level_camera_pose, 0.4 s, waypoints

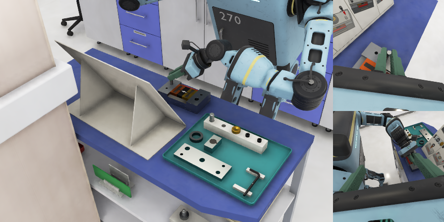R -30 490 1350, 62 46 -64, -71 -3 -71, 110. L -24 762 1136, -78 59 22, 27 -1 96, 10. Base. Camera 839, -4 63 77, 100 6 0
R492622587562546436429497429110 L494690534422559522527499596010 B500500500

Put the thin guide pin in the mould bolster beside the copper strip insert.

L494693534422559522527500596000
